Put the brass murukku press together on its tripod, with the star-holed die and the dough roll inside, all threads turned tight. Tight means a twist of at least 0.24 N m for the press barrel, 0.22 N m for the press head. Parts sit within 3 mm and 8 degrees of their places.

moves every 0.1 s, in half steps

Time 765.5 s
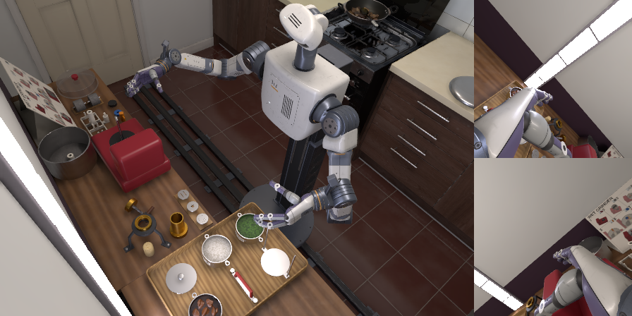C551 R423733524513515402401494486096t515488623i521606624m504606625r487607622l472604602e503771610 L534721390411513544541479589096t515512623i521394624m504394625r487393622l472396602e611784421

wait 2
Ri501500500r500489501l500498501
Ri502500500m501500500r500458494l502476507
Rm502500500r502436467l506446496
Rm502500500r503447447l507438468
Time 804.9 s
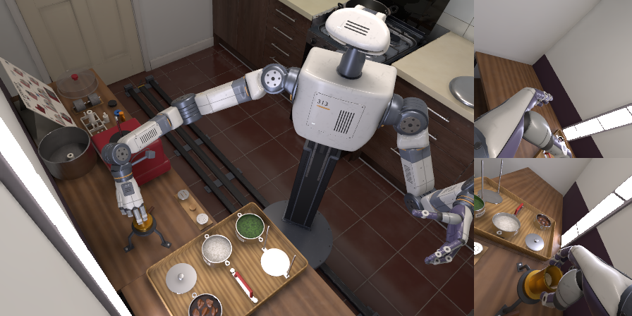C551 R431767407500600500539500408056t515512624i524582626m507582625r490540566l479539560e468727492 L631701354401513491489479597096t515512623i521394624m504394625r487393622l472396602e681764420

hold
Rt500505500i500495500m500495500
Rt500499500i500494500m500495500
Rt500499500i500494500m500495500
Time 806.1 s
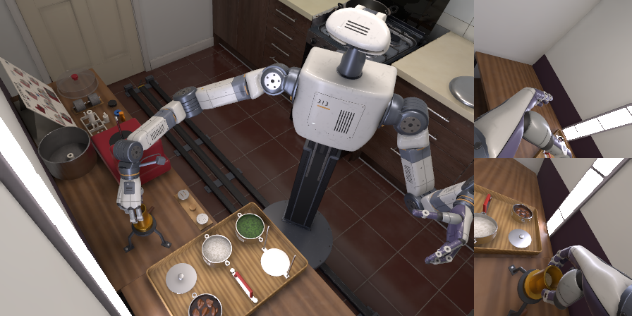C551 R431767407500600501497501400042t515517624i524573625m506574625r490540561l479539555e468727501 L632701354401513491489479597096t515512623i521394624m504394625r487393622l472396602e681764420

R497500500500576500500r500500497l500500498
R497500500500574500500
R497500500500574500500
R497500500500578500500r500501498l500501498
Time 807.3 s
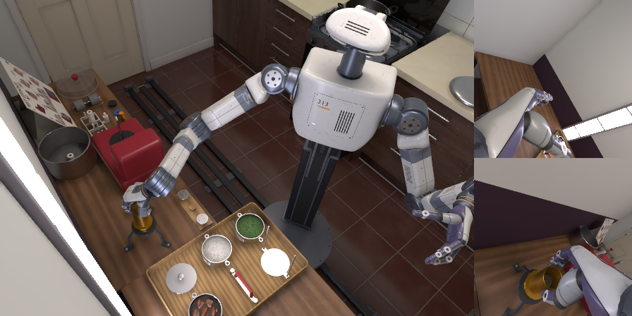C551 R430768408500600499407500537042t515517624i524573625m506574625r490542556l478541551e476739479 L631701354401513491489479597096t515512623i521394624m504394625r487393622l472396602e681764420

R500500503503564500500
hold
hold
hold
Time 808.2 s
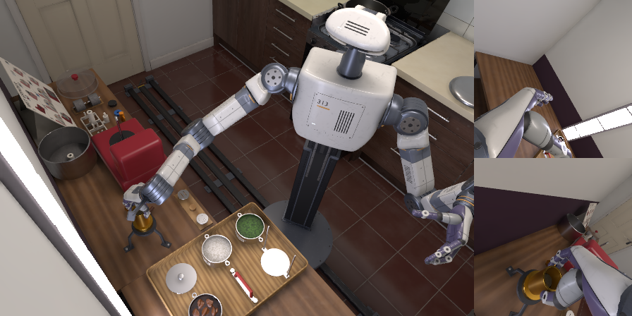C551 R430767408500600500414500552047t516514624i524575625m506575625r490542556l478541551e478739471 L631701354401513491489479597096t515512623i521394624m504394625r487393622l472396602e681764420

R500500500500448500500t499494500i500508500m500509500r500499502l500499501
R497500500500410500500t499495500i499507500m500507500r501497503l500499505
R500500500498388499500t499498500m500503500r500499506
R502500501498382499500t500502500r500499504l501499503
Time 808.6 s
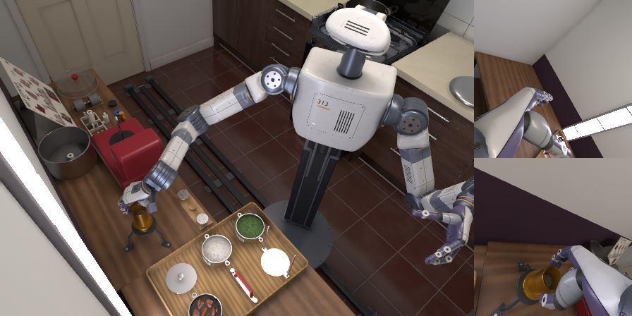C551 R430768408500600501400500493058t515509625i523582626m506582625r490540561l478540555e474737487 L631701354401513491489479597096t515512623i521394624m504394625r487393622l472396602e681764420

R501498498498384499500r500500503l501500502
R502498497498384499500r500500502e474448589
R504498495497388500500r500500502l500500502
R502498497497398500500r500500502
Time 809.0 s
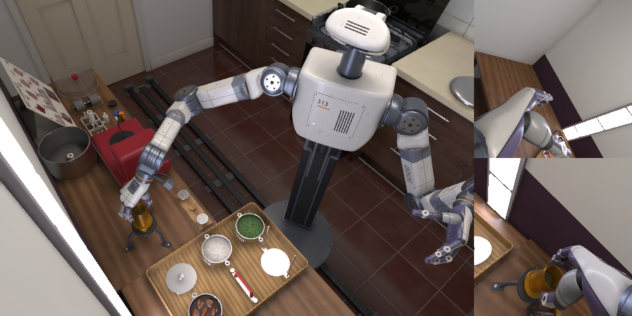C551 R431768408500600501435501424056t515511625i523582625m506582625r490540563l478539557e469728504 L631701354401513491489479597096t515512623i521394624m504394625r487393622l472396602e681764420

R501496498496408499500r500500502l500500502
R500496497497414498500r500500502
R500498497498416499500r500500502l500500502
R500500497498416499500
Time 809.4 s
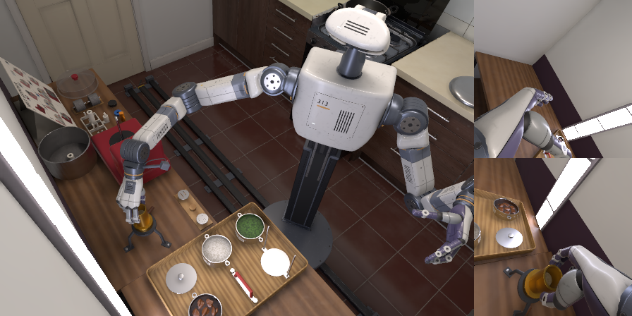C551 R431768408500600501490501401056t515511625i523582625m506582625r490540566l478539559e467725505 L631701354401513491489479597096t515512623i521394624m504394625r487393622l472396602e681764420

R501500498498412499500
R501498498497414500500l501500500
R503498500497440500500
hold
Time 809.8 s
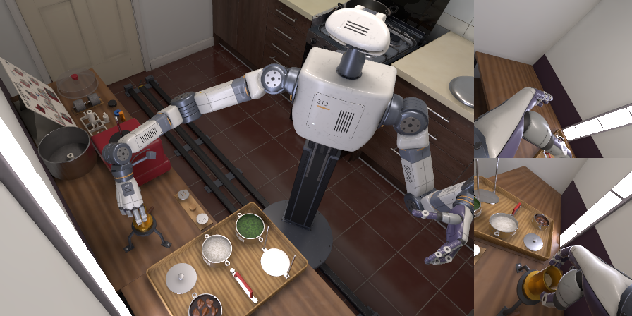C551 R431767407500600499536499407056t515511625i523582625m506582625r490540566l479539559e467726493 L631701354401513491489479597096t515512623i521394624m504394625r487393622l472396602e681764420

hold
hold
hold
R498500499
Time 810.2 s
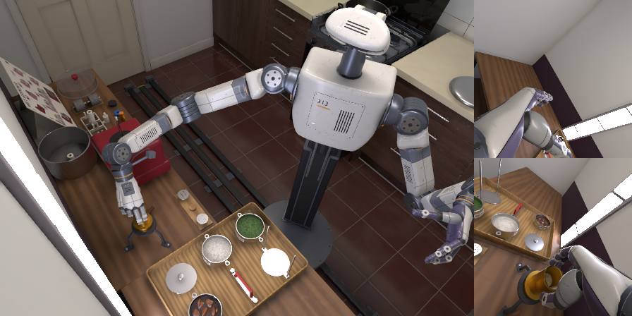C551 R431767408500600500538500407056t515511625i523582625m506582625r490540566l479539559e467726493 L631701354401513491489479597096t515512623i521394624m504394625r487393622l472396602e681764420

R498502499
R497502500
hold
hold
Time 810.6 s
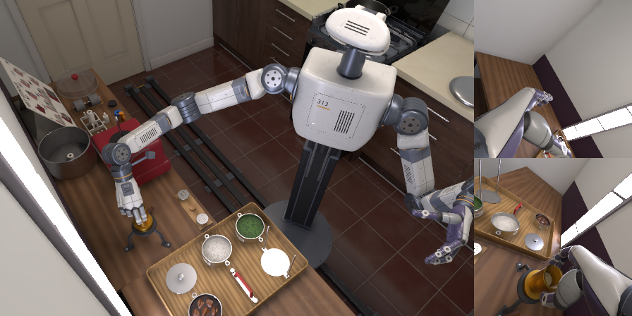C551 R431768408500600500538500407056t515511625i523582625m506582625r490540566l479539559e467726493 L631701354401513491489479597096t515512623i521394624m504394625r487393622l472396602e681764420

hold
Rt500505500i500495500m500495500
hold
Rt500505500i500495500m500495500
Rt500504500i500495500m500495500
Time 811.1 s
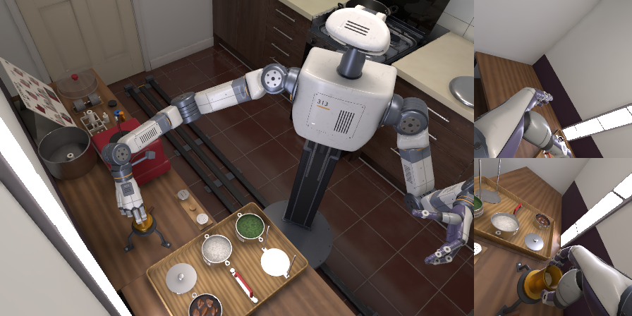C551 R431768408500600500538500407047t515515625i523578626m506577625r490540566l479539559e467726493 L631701354401513491489479597096t515512623i521394624m504394625r487393622l472396602e681764420

Rt500499500i500495500m500495500
Rt500501500i500499500m500499500
Rt501514498i500494499m500495498r500500498l500500499
Rt502528494i499489498m500490497r500500497l500500497
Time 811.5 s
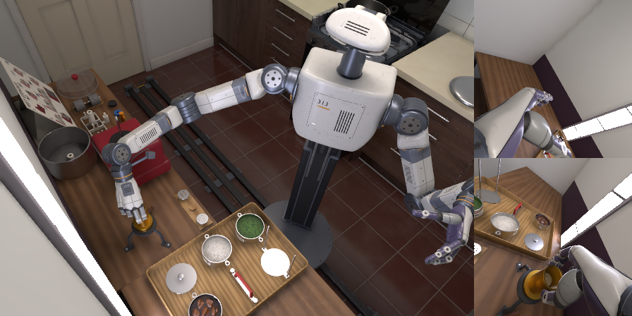C551 R431768407500600500538500407044t515516625i524575626m506575625r490540565l479539559e467726493 L631701354401513491489479597096t515512623i521394624m504394625r487393622l472396602e681764420

R500500500500506500500t503536490i499484496m499485495
R500500500500536500500t503534490r500500497
R500500500502566501500t504535490i498481496m499482495r500500497l501501498
R500498500500580500500l501501498
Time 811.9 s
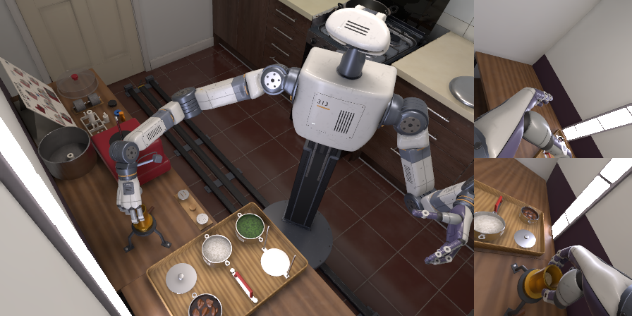C551 R431768408500600501508501400042t515518624i524575625m506574625r490540562l479540556e467726499 L631701354401513491489479597096t515512623i521394624m504394625r487393622l472396602e681764420

R498500499500582500500r500500497l501501498
R497500500500578500500t504535489r500500497l500500498
R497500500500576500500
R497500500500580500500r500501497l500500498
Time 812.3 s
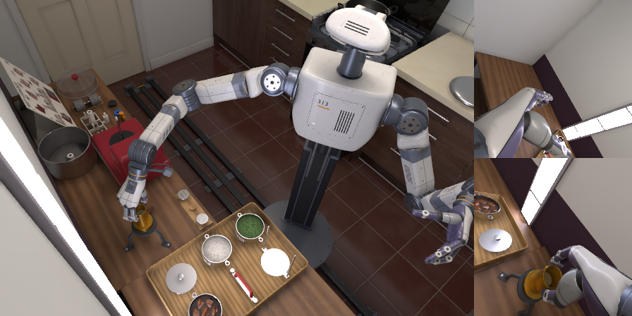C551 R430768408500600500454500411042t515517625i524574626m506574625r490540559l479540553e467724507 L632701354401513491489479597096t515512623i521394624m504394625r487393622l472396602e681764420

R497500500500584500500
R497500500500594500500
R497500500500604500500m500484494r499501499l500501499
R497500500500608500500
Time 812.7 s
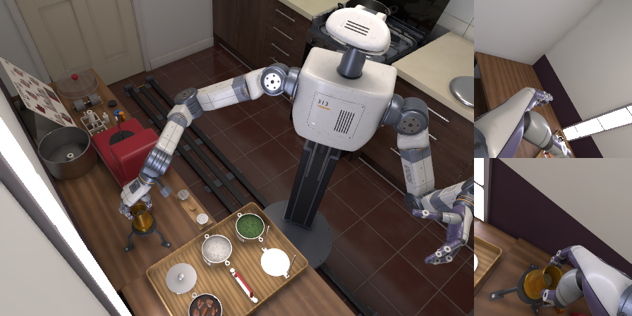C551 R430768408500600500409500459042t515517625i524574626m506573625r490541557l479541552e469730501 L632701354401513491489479597096t515512623i521394624m504394625r487393622l472396602e681764420

R497500500500610500500
R496500502502612501500r500502499
R498500503503610500500
R499500502503596500500
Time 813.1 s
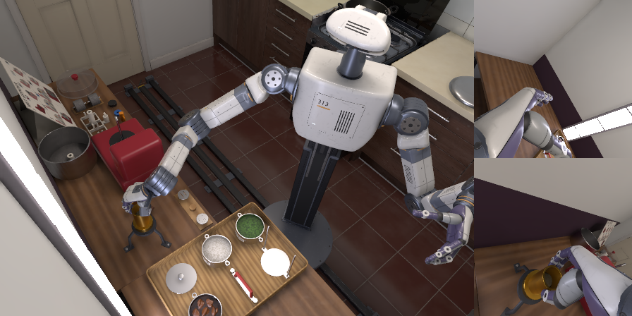C551 R430768408500600499406500534042t515516625i524574626m506573625r490543556l478542551e475738481 L632701354401513491489479597096t515512623i521394624m504394625r487393622l472396602e681764420

R500500500501580498500e518492418
R500500500501562498500e487452452
R500500500501546498500e464424477
R498500503501540498500e464420485
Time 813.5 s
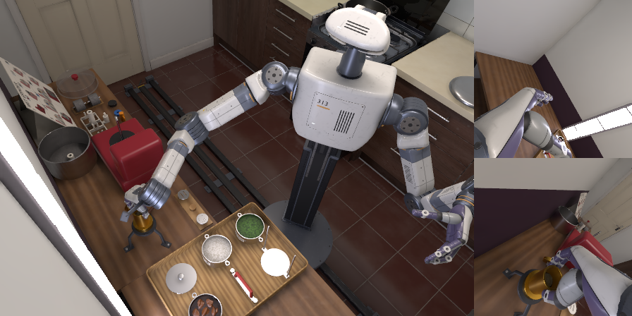C551 R430768408499600499427500568042t514517624i524574626m506573625r490543556l478542551e473730470 L631701354401513491489479597096t515512623i521394624m504394625r487393622l472396602e681764421

R498500503501538498500e476432479
R498500503501528498500e488456483
hold
Rt506536489m500484495
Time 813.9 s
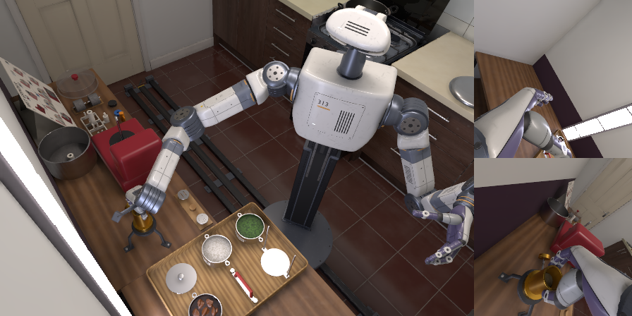C551 R430768408499600500439500579042t514517624i524574626m506573625r490543556l478542551e470721467 L632701354401513491489479597096t515512623i521394624m504394625r487393622l472396602e681764420

hold
hold
Rt504524495i498489498m499490497
R498500503501498498500t501506499i500497499m500497499
R498500503501494498500t500498500i500501500m500501500
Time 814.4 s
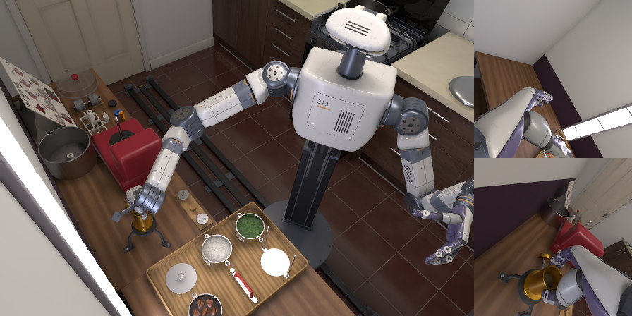C551 R430768408499600500438500579043t514516624i524574626m506573625r490543556l478542551e470721467 L632701354401513491489479597096t515512623i521394624m504394625r487393622l472396602e681764420

R499500502500484500500t499497500i500504500m500504500
R497500500498448499500t500495500i500507500m500507500r500500501l500500501
R497500500500410497500t500495500i500508500m500509500r500498504
R499500502501388498500t501498500i500505500m500505500r500499503l501498505e468472604
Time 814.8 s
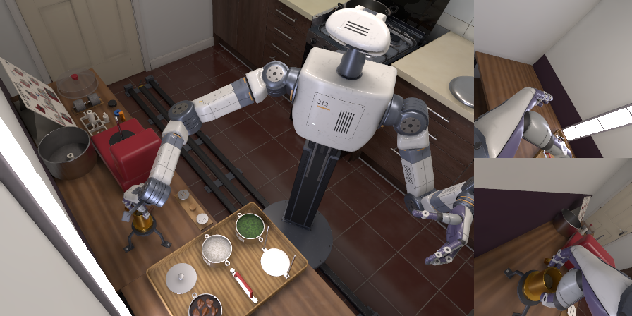C551 R430768408500600500416500554055t514510625i524580626m506580625r490542557l478542552e467720476 L631701354401513491489479597096t515512623i521394624m504394625r487393622l472396602e681764420

R503500500500382500500t501501500i500502500r500498506l500499504
R503500500498382499500r500499505
R502500497498382499500r500500504l500500502
R502500497498384499500t500501500r500500502
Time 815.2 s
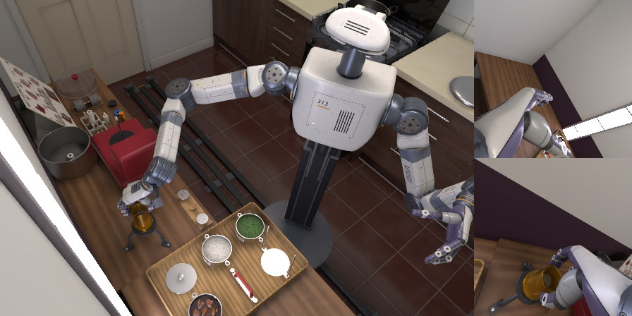C551 R430768408500600501403500474056t515511624i524582626m506582625r490540563l478540556e463713497 L631701354401513491489479597096t515512623i521394624m504394625r487393622l472396602e681764420

R502500497498388499500r500500502l500500502
R501498498498402499500r500500502
R498498499498414499500r500500502
R498498499496424499500
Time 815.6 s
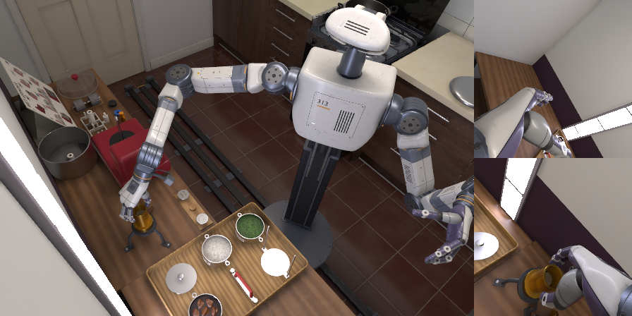C551 R431768408500600502444501417056t515511624i524582626m506582625r490541565l478540558e462707507 L631701354401513491489479597096t515512623i521394624m504394625r487393622l472396602e681764420

R500498497496434499500l501499501
R498498499497460500500
R498500499498484499500
R500500500
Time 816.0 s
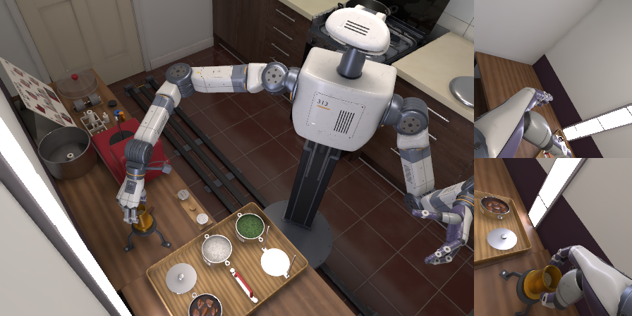C551 R430768407499600500472500404056t515511624i524582626m506582625r490540566l479539559e462707508 L631701354401513491489479597096t515512623i521394624m504394625r487393622l472396602e681764420

hold
R500500500500500500500
R500500500
Rt500505500i500495500m500495500
hold
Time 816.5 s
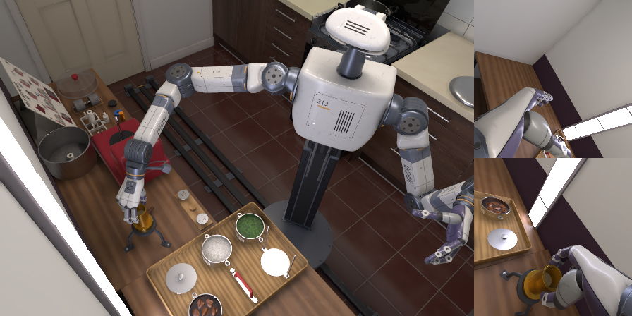C551 R430768407500600500472500404052t515513625i524580626m506580625r490540566l479539559e462707508 L631701354401513491489479597096t515512623i521394624m504394625r487393622l472396602e681764420

Rt500505500i500495500m500495500
Rt500499500i500495500m500495500
Rt500499500i500495500m500495500
Ri500494500m500495500
Rt500508499i500497499m500498499
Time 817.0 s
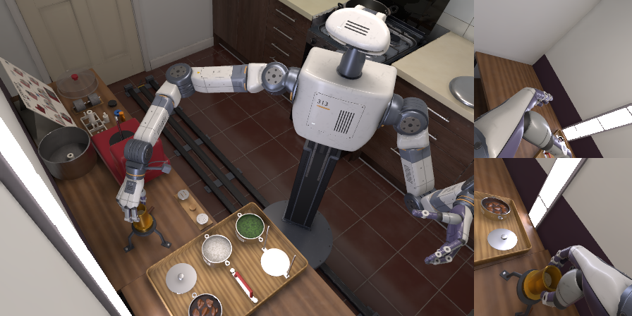C551 R430768407500600500472500404047t515513625i524574626m506574625r490540566l479539559e462707508 L631701354401513491489479597096t515512623i521394624m504394625r487393622l472396602e681764420

Rt501522496i499492498m500493497r500500497l500500498
Rt503534491i498486496m500487495
Rt503535491i498484496m499485495r500500497l501500497
R500500500500512500500t503534491i498481496m499483495r500500497
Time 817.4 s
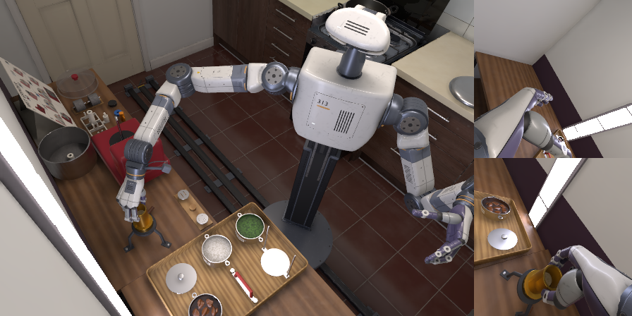C551 R430768408500600500472500404042t515517624i524574625m506574625r490540563l479539557e462707508 L631701354401513491489479597096t515512623i521394624m504394625r487393622l472396602e681764420

R500500500500534500500r500500497l501501498
R499500502500554500500t503534490r500500497l500500498
R499500502500564500500t504535490r500500497l500500498
R499500502500572500500e498504483
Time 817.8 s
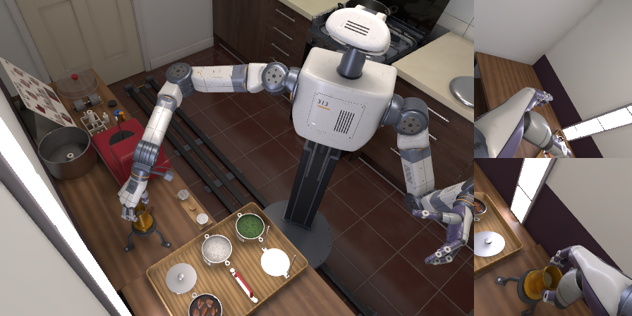C551 R430768408500600500443500418042t514517624i524573626m505573625r490540560l479540554e462707508 L631701354401513491489479597096t515512623i521394624m504394625r487393622l472396602e681764420

R499500502501580498500r500501497l500501498
R497500500501590498500
R497500500500598500500
R499500502502600501500i497482495r499501498l500501498
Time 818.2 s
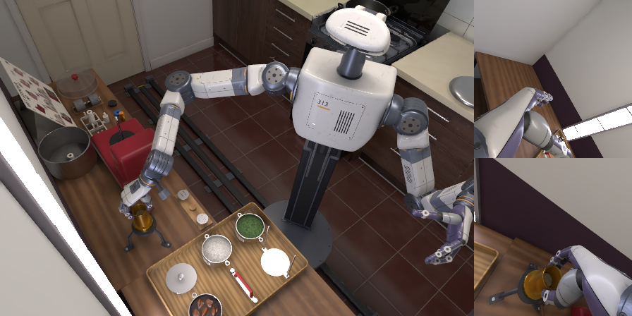C551 R430768408500600500406500466042t514516624i525573626m505573625r490541557l479541552e462711500 L632701354401513491489479597096t515512623i521394624m504394625r487393622l472396602e681765420

R499500502502602501500
R499500502501604498500e515532405
R498500503501604498500t508535490m500484495r500502499
R499500504503602500500
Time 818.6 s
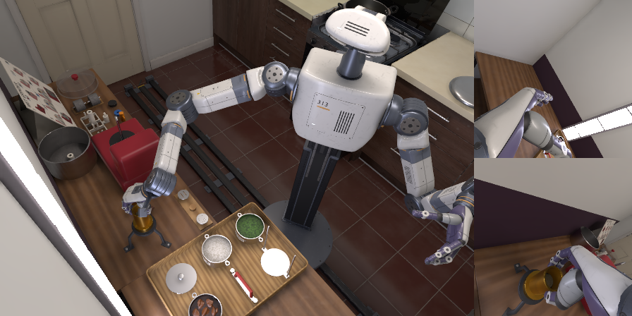C551 R430768407500600499407501536041t507517624i525571625m506573625r490542556l478542551e465718482 L631701354401513491489479597096t515512623i521394624m504394625r487393622l472396602e681765420

R501500506503602500500t515535490
R504500505502580501500
R500500500500544500500t521535490
hold
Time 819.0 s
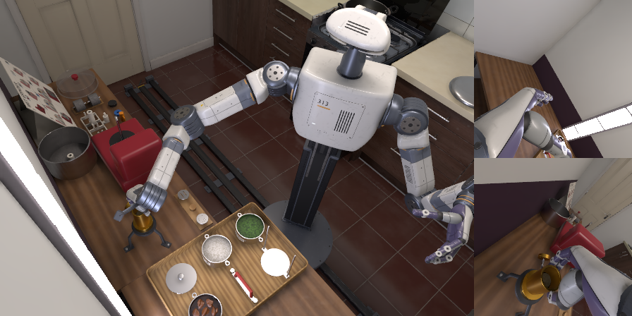C551 R431768409500600500438500578036t504519623i525572625m506569624r490543555l478542551e470721468 L632701354401513491489479597096t515512623i521394624m504394625r487393622l472396602e681765420

Rt523534490i497482495m500490496
hold
Rt516526494i497486497m500492497
Rt507509499i499495499m500497499
R493498492497498500500t500499500i500501500m500501500
Rt500497500i500503500m500503500
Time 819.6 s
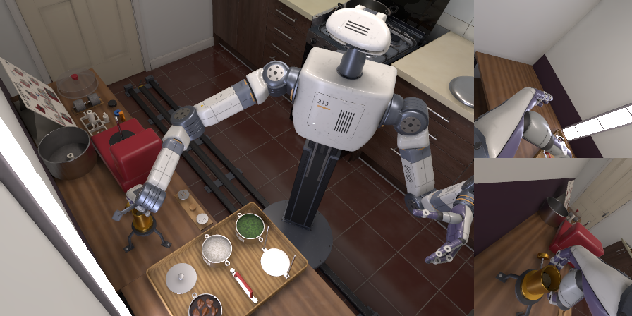C551 R431768409500600500439500579038t502518623i525572625m506570624r490543555l478542551e470721468 L632701354401513491489479597096t515512623i521394624m504394625r487393622l472396602e681765420

Rt501495500i500505500m500505500
R496500495t508485501i499517500m500518501r500498504l500499504
Rt512482501i499516500m501523500l500499503
Rt512487501m501517500r500498507l501498506
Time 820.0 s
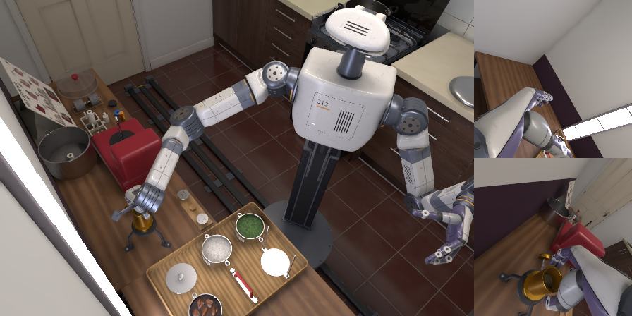C551 R430768408500600500438500579067t508505624i524587625m506586625r490542558l478541553e470721468 L631701354401513491489479597096t515512623i521394624m504394625r487393622l472396602e681765420

R502498501502496501500t506497501m500506500l500500503
R507486513504472511500m500499500r500500502l500500503e484490541
R514478528504446521500t500503500r500500502l500500502
R520492549508432526500r500500502
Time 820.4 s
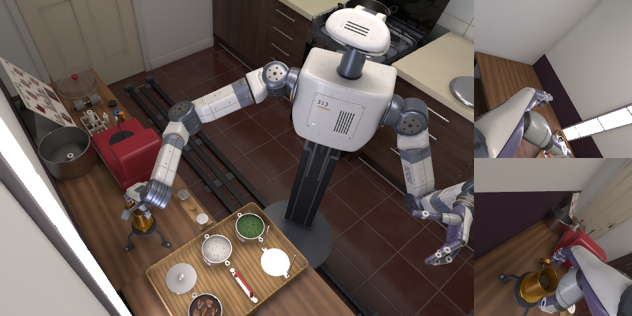C551 R431766411492600501425493566075t514502625i524591625m506592625r490541563l478540557e467720476 L631701354401513491489479597096t515512623i521394624m504394625r487393622l472396602e681764420

R527516564512430527500t501501500
R529534568515430527500r500500502l500500501
R527540564519430525500
R514546557522432524500r500499501
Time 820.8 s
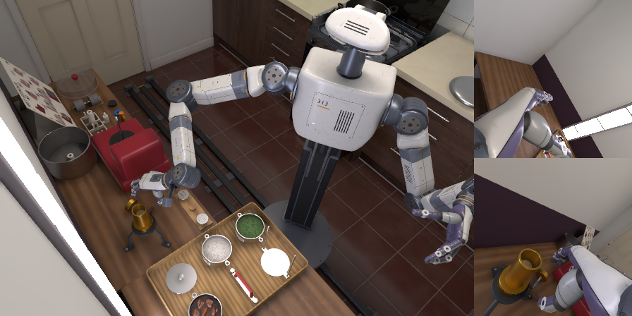C551 R436771424472596502406472521073t515503624i524591625m506591625r490541565l478540559e464716498 L631701354401513491489479597096t515512623i521394624m504394625r487393622l472396602e681764420

R504554554526432525500l501500501
R489560547529434525500
R478562538532436524500l501499501
R468562528534438524500
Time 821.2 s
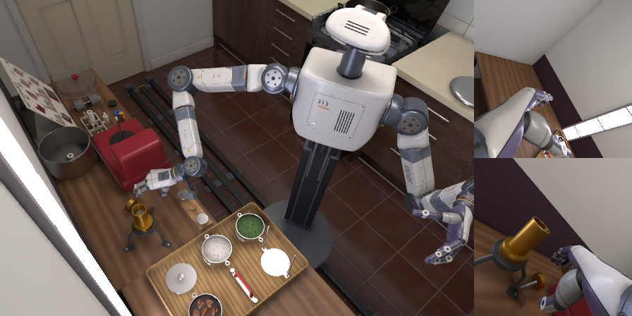C551 R433782433454589504415457470073t515503624i524591625m506591625r490540566l479539560e464710512 L632701354401513491489479597096t515512623i521394624m504394625r487393622l472396602e681764420

R460564522539440525500
R455564516542442525500
R452560513542444525500
R454554510541450522500
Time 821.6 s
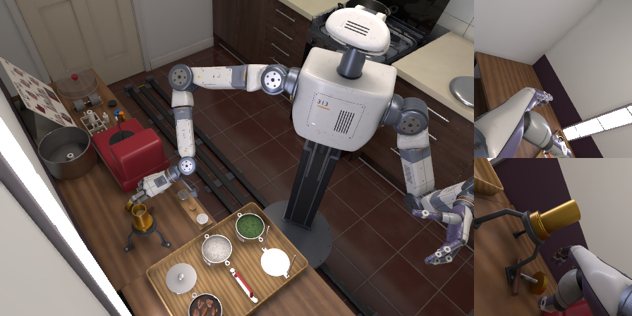C551 R424794437437578506444460427073t515503624i524591625m506591625r490540566l479539560e464710515 L631701354401513491489479597096t515512623i521394624m504394625r487393622l472396602e681764420

R459546507538458519500e499504489
R473526502523474513500e499502492
R488508499
hold
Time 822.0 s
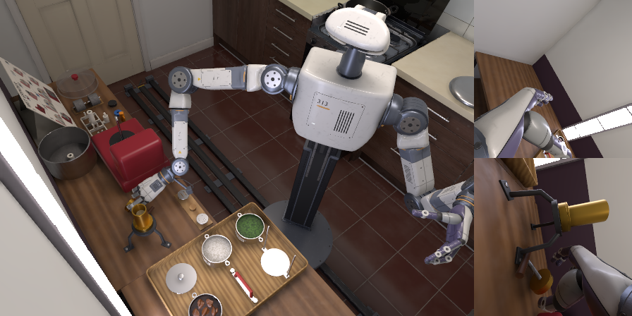C551 R418800438429570506464471411073t515503624i524591625m506591625r490540566l479539560e464711513 L631701354401513491489479597096t515512623i521394624m504394625r487393622l472396602e681764421

hold
hold
R498500499
R496504499500500497500t500504500i500494500m500495500
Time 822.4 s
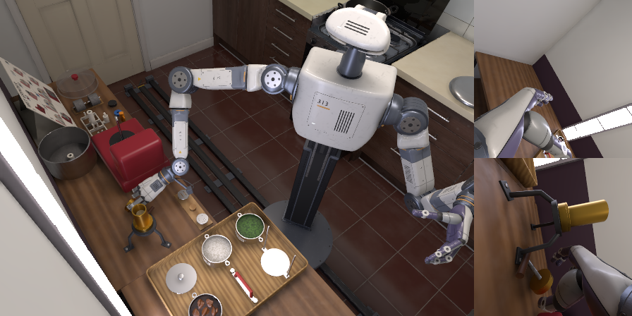C551 R419800438429570505464471411073t515503624i524591625m506591625r490540566l479539560e464711513 L631701354401513491489479597096t515512623i521394624m504394625r487393622l472396602e681764421

R480518500495502491500
R463534502491504485500t500504500i500494500m500495500
R463536502493502489500t500504500i500495500m500495500
R473526502t500504500i500494500m500495500
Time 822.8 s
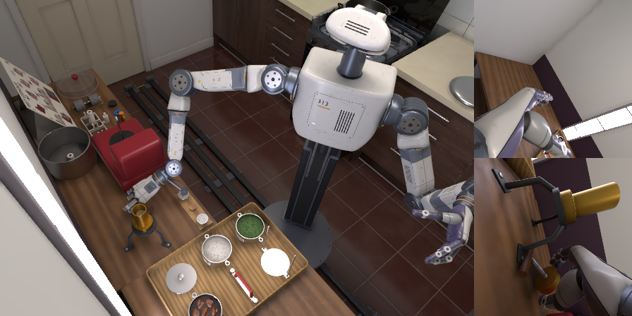C551 R413806438434575504461470413063t515507624i524584625m506586625r490540566l479539560e465714512 L631701354401513491489479597096t515512623i521394624m504394625r487393622l472396602e681764421

R488514499498500499500t500504500i500495500m500495500
Rt500504500i500500501m500495500
Rt500504500i500501500m500495500
Rt500499500m500499500
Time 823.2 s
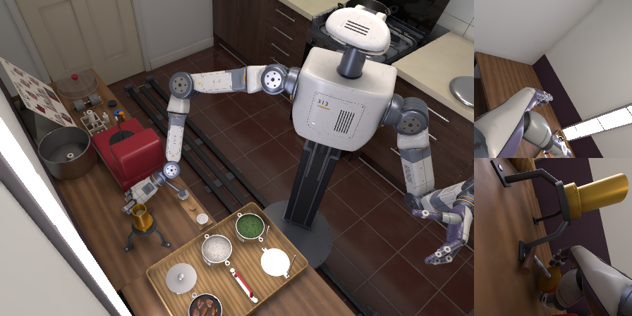C551 R412808438435576503460469413056t515510625i524581626m506580625r490540566l479539560e465715511 L631701354401513491489479597096t515512623i521394624m504394625r487393622l472396602e681764421

R499500502t500509499i500494499m500497499l500500499
Rt501519498i499489499m500492498r500500497l500500497
Rt501527495i499486498m500488497l501500497
Rt501525496i499489499m500487498r500500497
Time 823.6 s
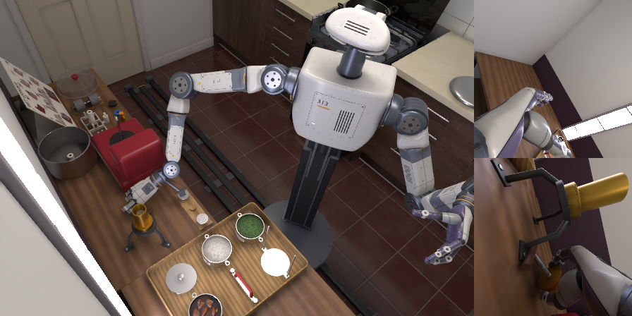C551 R412808438435576503460469413049t516514624i524575625m506581625r490540563l479539557e465715511 L631701354401513491489479597096t515512623i521394624m504394625r487393622l472396602e681764421

Rt501526495i499490499m500482497r500500497l501501497
Rm500482496
Rr500500497
Rt500526495r500500497l500500498
hold
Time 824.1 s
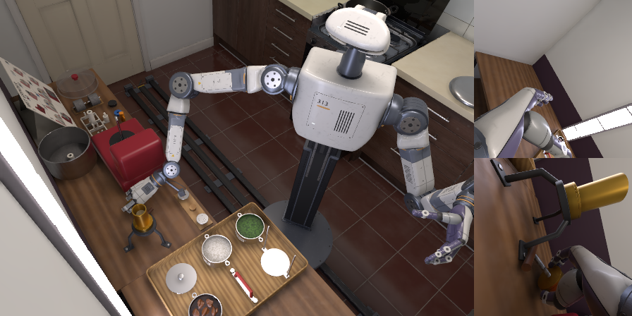C551 R412808438435576503460469413049t516514624i524574626m506580626r490540560l479540554e465715511 L631701354401513491489479597096t515512623i521394624m504394625r487393622l472396602e681764421

Rr500501497l500500498
hold
R501498498
Rr499501499l500501499
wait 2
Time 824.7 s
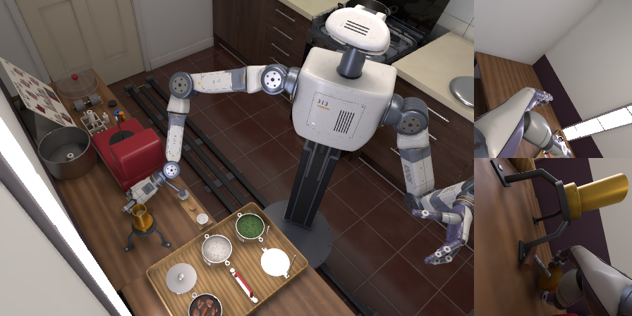C551 R412808438435576503460469413049t516514624i524574626m506580626r490541557l479541552e465715511 L631701354401513491489479597096t515512623i521394624m504394625r487393622l472396602e681764421

R500482510497502500500r500502499l500501499
R500464520490504500500
R500436530467514500500
R506418532444524500500t499526495i499496499m500482495
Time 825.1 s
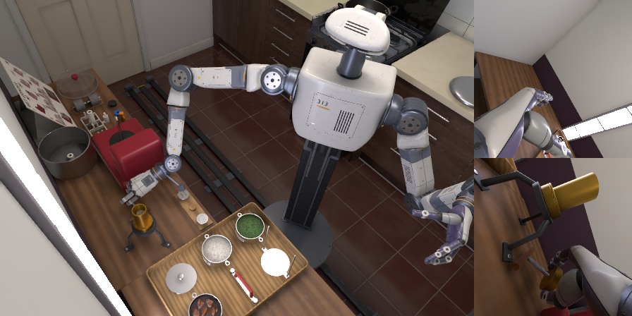C551 R412799442435576496455457422045t516515624i524568625m506581626r490543556l478542551e465710515 L631701354401513491489479597096t515512623i521394624m504394625r487393622l472396602e681764421

R510402523430530499500i499500500m500481495
R514398508424532494500
R520400487423532491500
R524404473423532488500
